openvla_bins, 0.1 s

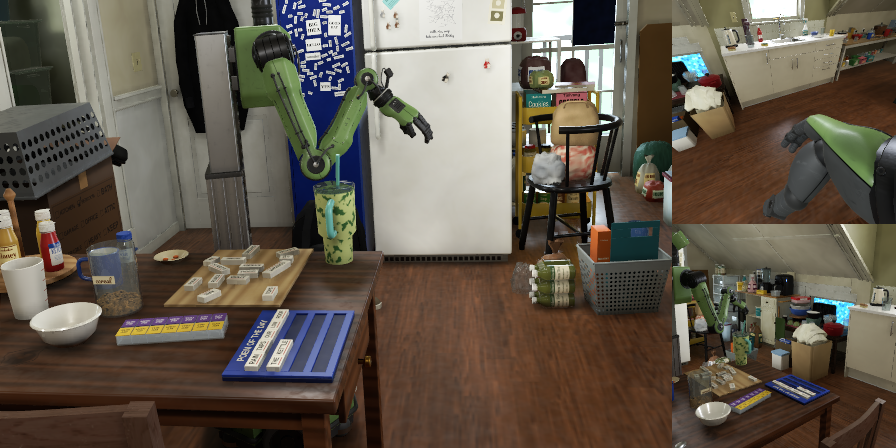R 241 -269 2141, 40 64 65, 64 32 -70, 77, tips 15 1 124, 24 93 125, 6 93 125, -10 40 66. Base. Camera 653, -7 -96 -28

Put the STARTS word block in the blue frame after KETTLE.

128 128 128 128 128 128 204 128 128 128 128 128 128 128 128 128 128 128 128 104 129 118
